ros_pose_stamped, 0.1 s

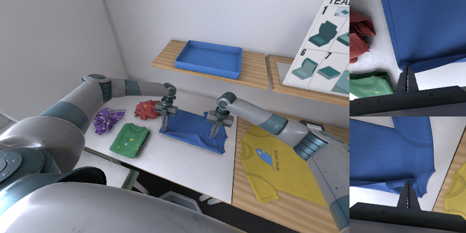R 567 -77 848, -14 0 -99, -1 -100 0, 3. L 529 227 827, -43 0 -90, -1 -100 0, 3. Base. Head 18 52. Camera 128 24 1533, 58 19 -79, 31 -95 0
right_pose: {position: {x: 0.5667, y: -0.0771, z: 0.8484}, orientation: {x: 0.997, y: -0.004, z: -0.072, w: 0.002}}
right_gripper: {position: 0.0030}
left_pose: {position: {x: 0.5292, y: 0.2271, z: 0.8266}, orientation: {x: 0.976, y: -0.004, z: -0.218, w: 0.001}}
left_gripper: {position: 0.0034}
base: {forward: 0.0000, left: 0.0000, turn_left: 0.000}
head: {pan: 0.315, tilt: 0.909}

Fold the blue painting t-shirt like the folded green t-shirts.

right_pose: {position: {x: 0.5811, y: -0.0780, z: 0.8331}, orientation: {x: 0.992, y: -0.008, z: -0.128, w: 0.001}}
right_gripper: {position: 0.0000}
left_pose: {position: {x: 0.5348, y: 0.2264, z: 0.8190}, orientation: {x: 0.966, y: -0.003, z: -0.260, w: -0.003}}
left_gripper: {position: 0.0018}
base: {forward: 0.0001, left: 0.0000, turn_left: 0.000}
